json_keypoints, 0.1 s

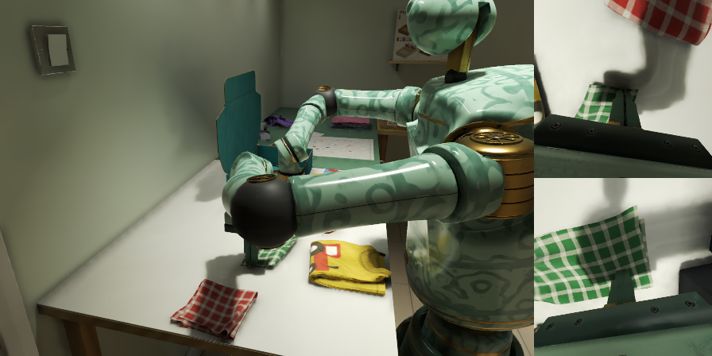R 449 -86 794, 0 -1 -100, 1 -100 1, 0. L 501 99 793, 1 -1 -100, 100 0 1, 2. Base. Camera 284 767 1266, 24 -90 -37, -97 -26 0
{"right": {"points": [449.5, -84.2, 913.5, 448.9, -75.8, 793.4, 449.1, -95.8, 793.7]}, "left": {"points": [499.0, 99.4, 913.3, 511.7, 98.8, 793.5, 489.8, 98.7, 793.2]}, "base": [0.0, 0.0, 0.000]}

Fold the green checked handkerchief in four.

{"right": {"points": [450.2, -84.1, 912.1, 449.4, -75.7, 792.0, 449.6, -95.7, 792.3]}, "left": {"points": [499.2, 99.6, 913.3, 510.4, 99.2, 793.4, 490.4, 99.1, 793.2]}}
